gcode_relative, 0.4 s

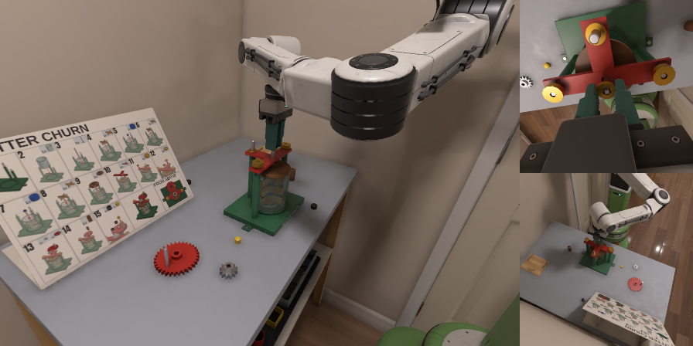R 672 130 216, 0 0 -100, 2 -100 0, 24. Base. Camera 359 724 472, 45 -76 -46, -84 -53 6

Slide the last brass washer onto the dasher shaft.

G91 G1 X-0.4 Y-0.5 Z-26.6 A0.0 B0.0 C0.0 S39.2
